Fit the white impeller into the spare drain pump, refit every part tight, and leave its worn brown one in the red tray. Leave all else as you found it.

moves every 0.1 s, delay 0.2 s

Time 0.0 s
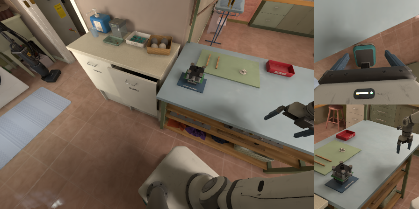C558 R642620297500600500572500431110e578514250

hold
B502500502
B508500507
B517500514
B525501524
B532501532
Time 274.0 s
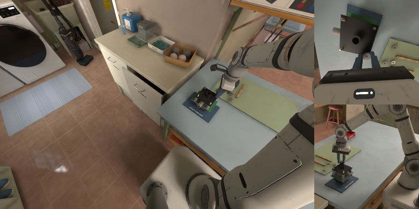C558 R587625346500600500540500592023e564518270

R500500499500561500500
R500500499499562500500
R499500499499561500500
R499500499500561500500
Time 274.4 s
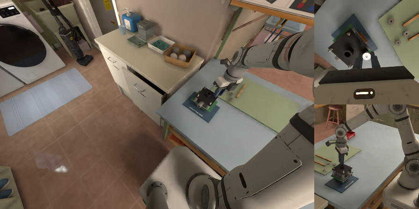C558 R587625346500600500596500527023e564518270

R499500499500561500500
R499500499500561500500
R499500499499561500500
R499500499499561500500
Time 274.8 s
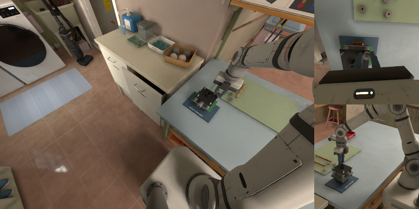C558 R587625346500600500574500433023e564518270

R499500499500561500500
R499500500500561500500
R499500500499561500500
R499500500499561500500
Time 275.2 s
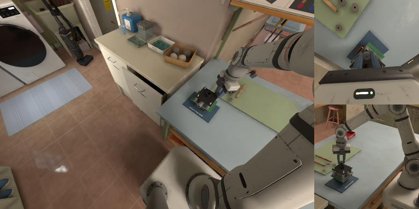C558 R587625346500600500495500400023e564518270

R499500500500561500500
R499500500500562500500
R499500500500562500500
R499500500500557500508
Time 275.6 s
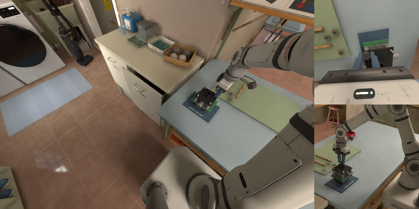C558 R587625346500600500420500441023e565518270

R499500500500537500500
R499500500499511500500
R499500500500478500500
R500500500500453500500
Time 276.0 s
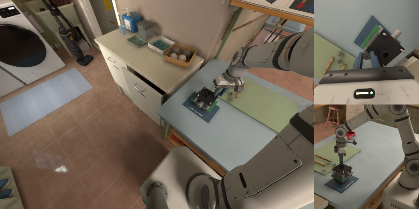C558 R587625346500600500400500503027e564518270

R501499499500441500500
R500500500500439500500
R500500500500439500500
R500500500500439501500
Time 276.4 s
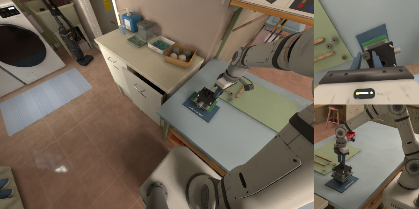C558 R587625346500600500420500440031e565518270

R500499500500439501500
R500500500500439500500
R500500500500439500500
R500500500500439500500
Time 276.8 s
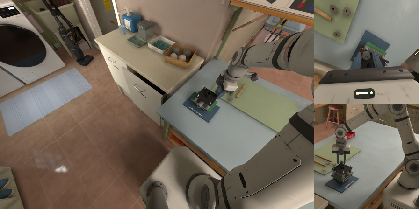C558 R587625346500600500484500401031e565518270

R500500500500439501500
R500500500500439501500
R500500500500439500500
R500499500500439500500
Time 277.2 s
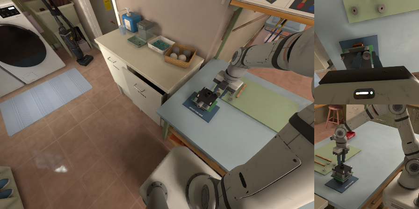C558 R587625346500600500575500433031e565518270

R500499500500439500500
R500500500500439500500
R500500500500439500500
R500500500500439501500
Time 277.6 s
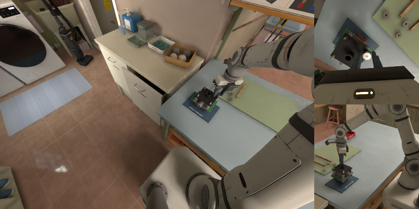C558 R587625346500600500599500516031e564518270

R500500500500439501500
R500500500500439500500
R500499500501439500500
R500499499501439500500
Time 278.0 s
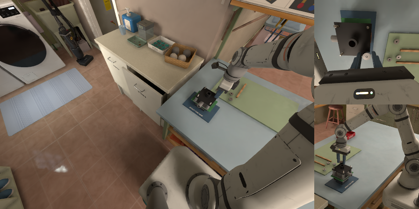C558 R587625346500600500550500587031e565518270

R500500499500439500500
R500500500500439500500
R500500500500439500500
R500500500500443500489
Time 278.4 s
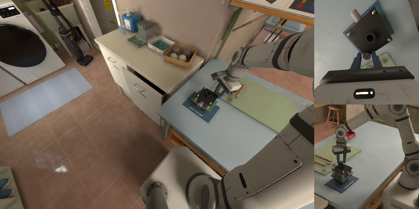C558 R587625346500600500464500593031e564518270

R500500500500463500500
R500500500500485500500
hold
hold
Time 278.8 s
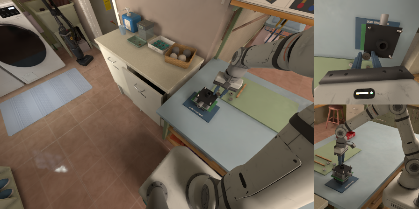C558 R587625346500600500415500552024e564518270

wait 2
R499500500500524500500
R499500500500549500500
R499500500500560500500
R500500500500561500500
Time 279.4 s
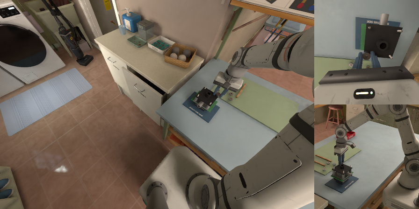C558 R587625346500600500421500562024e564518270

R500500500500562500500
R500500500500562500500
R500500500500561500500
R500500500500561500500
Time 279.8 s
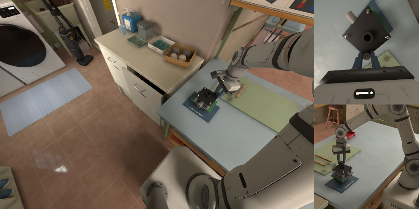C558 R587625346500600500497500600024e565518270

R500500500500561500500
R500500499500561500500
R500500499500561500500
R500500499499561500500
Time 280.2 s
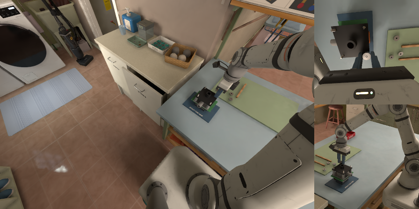C558 R587625346500600500576500565024e565518270

R499500499499561500500
R499500499499561500500
R499500499500561500500
R499500499499561500500
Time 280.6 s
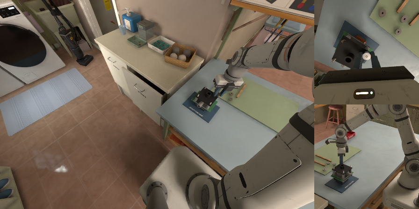C558 R587625346500600500598500482024e564518270

R499500499499561500500
R499500499499561500500
R499500499499561500500
R499500500499561500500
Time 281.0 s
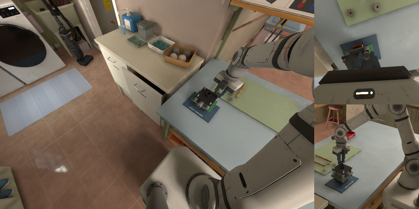C558 R587625346500600500558500418024e564518270

R499500500499561500500
R499500500499561500500
R499500500499561500500
R499500500499561500500
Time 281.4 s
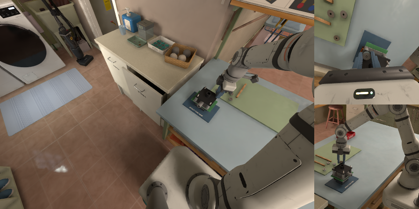C558 R587625346500600500473500404024e565518270

R499500500499561500500
R499500500500557500510
R499500500500537500507
R499500500500512500500
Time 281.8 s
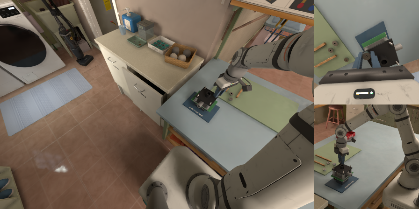C558 R587625346500600500405500470024e565518270

R500500500500479500500
R500499500500453500500
R500499500500441500500
R500500500500439500500
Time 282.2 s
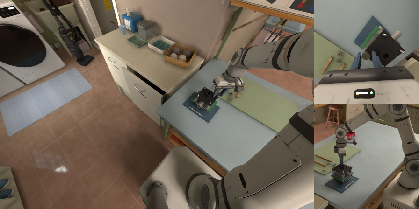C558 R587625346500600500401500490031e565518270

R500500500500439500500
R500500500500439500500
R500500500500439501500
R500500499500439501500
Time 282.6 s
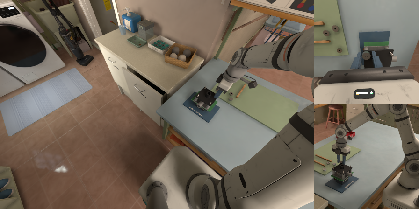C558 R587625346500600500443500418031e564518270

R500500500500439500500
R500499500500439500500
R500499500500439500500
R501500500500439500500
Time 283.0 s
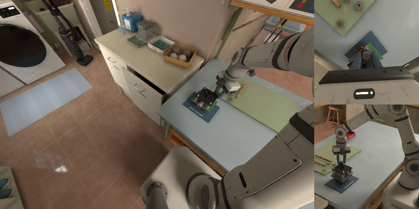C558 R587625346500600500517500402031e564518270

R500500500500439500500
R500500500500439500500
R500500500500439500500
R500500500500439500500
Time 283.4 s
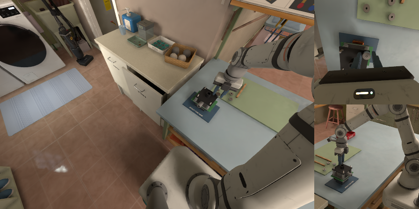C558 R587625346500600500592500461031e565518270

R500500500500439500500
R500500500500439500500
R500500499500439500500
R500499499500439501500
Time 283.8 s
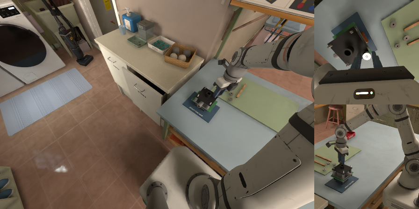C558 R587625346500600500593500537031e564518270

R500499500500439501500
R500500500500439500500
R500500500500439500500
R499500500500439500500
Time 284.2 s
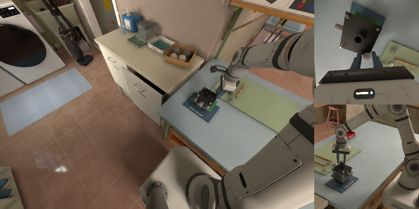C558 R587625346500600500519500598031e565518270

R500500500501439500500
R500500500501443500489
R500499500500463500500
R500500500500485500500
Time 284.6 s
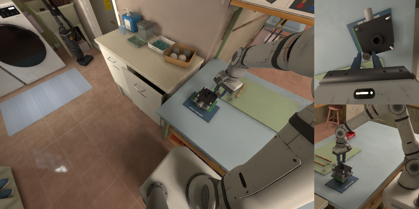C558 R587625346500600500436500577031e564518270

hold
R500500500500500500500
hold
hold
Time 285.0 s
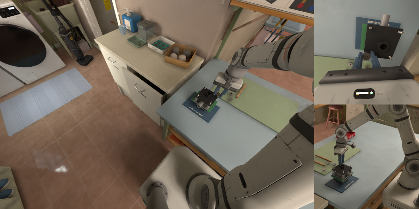C558 R587625346500600500414500551024e564518270

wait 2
R500500500500524500500
R500500500500549500500
R500500500500560500500
R500500500500561500500
R500500500500561500500
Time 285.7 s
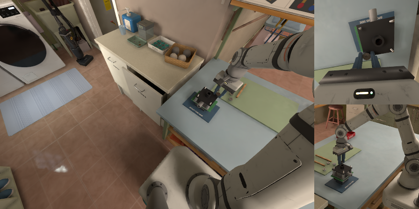C558 R587625346500600500445500584024e565518270

R500500500500561500500
R500500500500561500500
R500500499500561500500
R500500499500561500500
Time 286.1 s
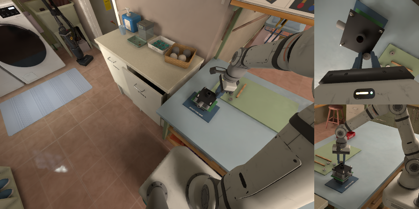C558 R587625346500600500530500595024e564518270

R500500499500561500500
R500500499500561500500
R500500499499561500500
R500500499499561500500
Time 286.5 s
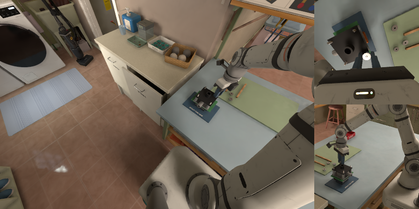C558 R587625346500600500593500537024e564518270

R499500499500561500500
R499500499500561500500
R499500499500561500500
R499500499499562500500
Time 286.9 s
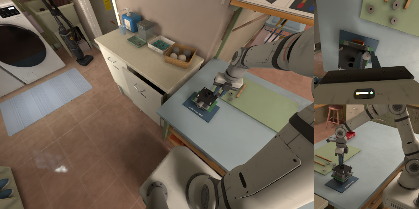C558 R587625346500600500592500461024e564518270

R499500499499562500500
R499500499499561500500
R499500499499561500500
R498500500499561500500
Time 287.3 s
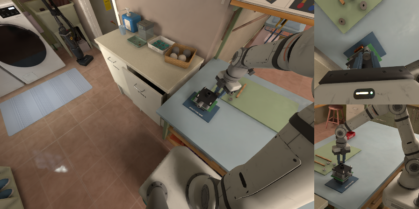C558 R587625346500600500517500401024e565518270

R498500500499561500500
R499500500499561500500
R499500500500561500500
R499500500500561500500
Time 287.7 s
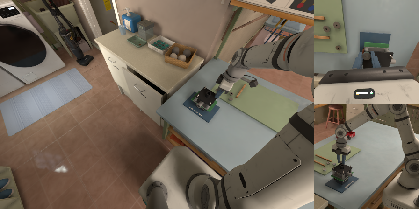C558 R587625346500600500434500425024e564518270

R499500500500557500510
R499500500500537500507
R499500500500511500500
R500500500500478500500
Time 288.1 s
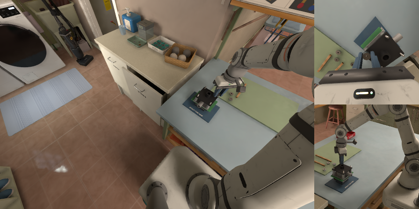C558 R587625346500600500400500498024e565518270

R500500500500453500500
R500500500500441500500
R500499500500439500500
R500499500500439500500
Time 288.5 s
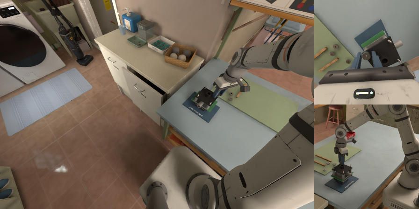C558 R587625346500600500405500470031e565518270

R500500500500439501500
R500500500500439501500
R500500500500439500500
R500500500500439500500
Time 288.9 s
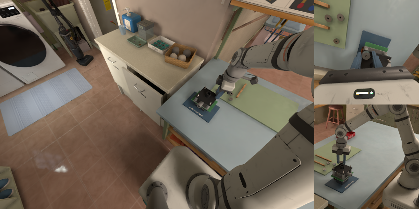C558 R587625346500600500463500407031e565518270

R500500500500439500500
R501500500500439500500
R500499500500439500500
R500499500500439501500
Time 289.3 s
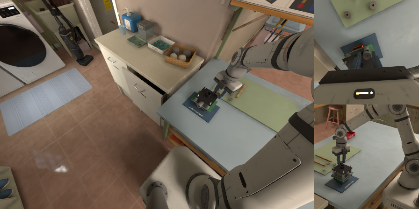C558 R587625346500600500558500419031e565518271

R500500500500439501500
R500500500500439500500
R499500500500439500500
R500500500500439500500
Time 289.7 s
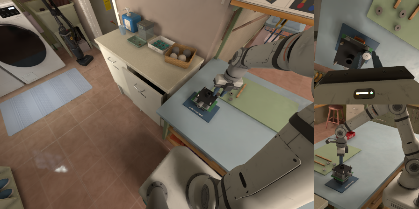C558 R587625346500600500598500483031e565518271

R500500500500439500500
R500500500500439500500
R500500499500439500500
R500500500500439500500
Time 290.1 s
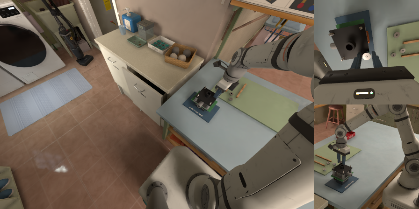C558 R587625346500600500568500573031e564518271

R500499500500439501500
R500499500500439501500
R500500500501439500500
R500500500501439500500
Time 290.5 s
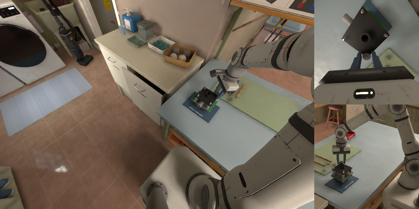C558 R587625346500600500486500599031e565518271

R500500500500443500489
R500500500500463500500
R500500500500485500500
hold
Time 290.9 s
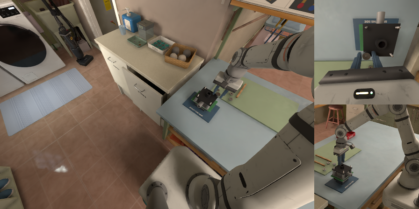C558 R587625346500600500417500556031e565518270

hold
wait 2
R500499500500524500500
R500500500500549500500
R500500500500560500500
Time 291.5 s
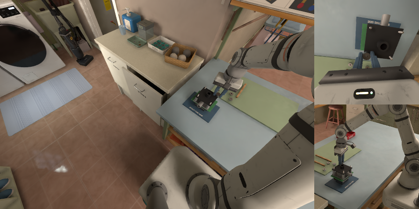C558 R587625346500600500414500551022e564518270

R500499500500561500500
R500499500500561500500
R500500500500561500500
R500500500500561500500
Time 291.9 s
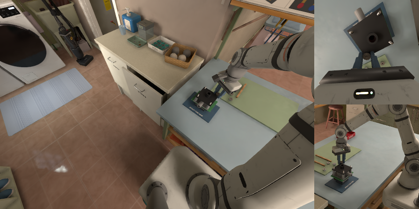C558 R587625346500600500475500597022e565518270

R500500500500561500500
R500500499500561500500
R500499499499562500500
R500499499499562500500
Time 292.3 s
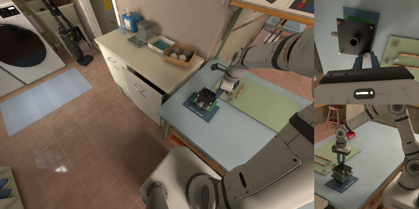C558 R587625346500600500550500587022e565518270

R500500499500561500500
R500500499500561499500
R499500499499561500500
R499499499499561500500
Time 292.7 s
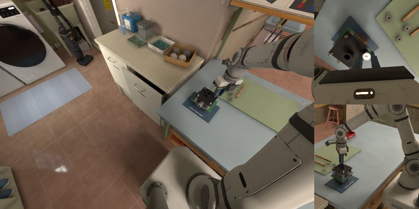C558 R587626346500600500600500504022e565518270

R499499499500561500500
R499499499500561500500
R499499499499561500500
R499500499499561500500
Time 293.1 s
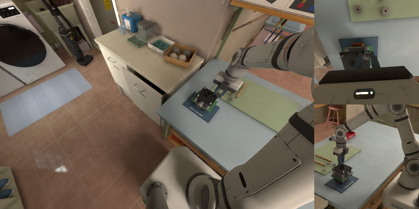C558 R587626346500600500574500433022e564518270

R499500499500561500500
R499500500500561500500
R499499500499561500500
R499499500499561500500
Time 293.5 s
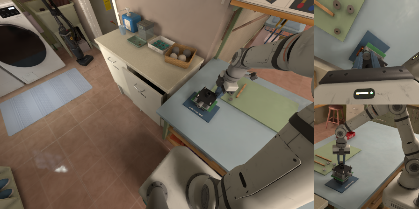C558 R587626346500600500495500400022e565518270

R499500500500561500500
R499500500500561500500
R499500500500557500508
R499500500500537500500
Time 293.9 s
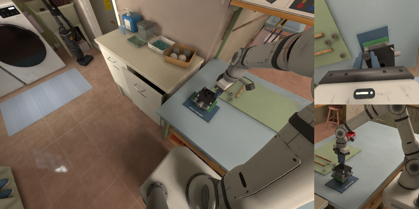C558 R587626346500600500413500450022e565518271

R499499500500512500500
R500499500500480500500
R500500500500455500500
R500500500500444500500
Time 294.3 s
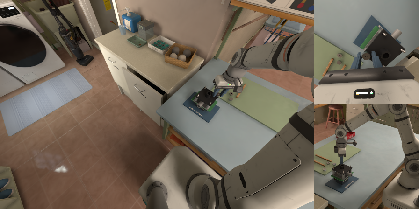C558 R587626346500600500400500502030e565518270

R500500500500443500500
R500500500500443500500
R500500500500442500500
R500500500500442500500
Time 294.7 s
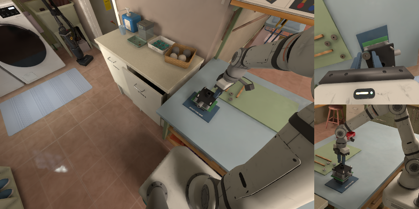C558 R587626346500600500418500443030e565518271

R500499500500442501500
R500499500500442501500
R501500500500442500500
R500500499500442500500
